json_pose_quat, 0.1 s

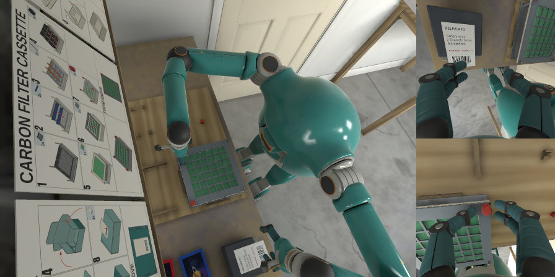R 490 -116 85, -5 -10 -99, -13 -98 11, 30, tips 0 -25 144, 12 23 147, -12 23 146. L 370 306 186, 0 -33 -94, -14 -93 33, 67, tips 0 43 145, 12 -41 147, -12 -41 146. Base. Camera 630 204 1004, -27 -32 -91, -90 42 11
{"right": {"position": [0.490, -0.116, 0.085], "rotation": [0.053, 0.996, -0.068, -0.019], "gripper": 0.030, "thumb": [0.000, -0.025, 0.144], "index": [0.012, 0.023, 0.147], "middle": [-0.012, 0.023, 0.146]}, "left": {"position": [0.370, 0.306, 0.186], "rotation": [0.168, 0.983, -0.068, 0.012], "gripper": 0.067, "thumb": [0.000, 0.043, 0.145], "index": [0.012, -0.041, 0.147], "middle": [-0.012, -0.041, 0.146]}, "base": [0.000, 0.000, 0.000]}

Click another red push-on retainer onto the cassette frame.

{"right": {"position": [0.485, -0.124, 0.101], "rotation": [0.052, 0.996, -0.068, -0.021], "gripper": 0.039, "thumb": [0.000, -0.033, 0.146], "index": [0.012, 0.024, 0.147], "middle": [-0.012, 0.024, 0.146]}, "left": {"thumb": [0.000, 0.042, 0.146], "middle": [-0.012, -0.041, 0.147]}}
